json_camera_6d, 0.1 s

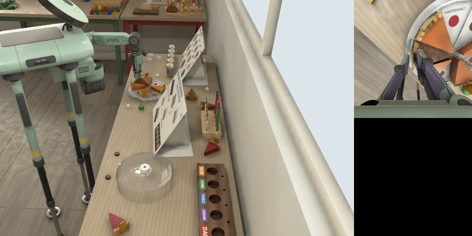R -259 -274 2094, -2 82 57, 75 39 -54, 16. Base. Camera 1045, 2 -82 -57
{"arm": {"position": [-0.259, -0.274, 2.094], "rotation": [0.666, -0.412, 0.622, 0.745, 0.393, -0.539], "gripper": 0.016}, "base": [0.000, 0.000, 0.000]}

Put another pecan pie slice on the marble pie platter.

{"arm": {"position": [-0.259, -0.278, 2.092], "rotation": [0.666, -0.412, 0.622, 0.745, 0.393, -0.539], "gripper": 0.016}, "base": [0.000, 0.000, 0.000]}
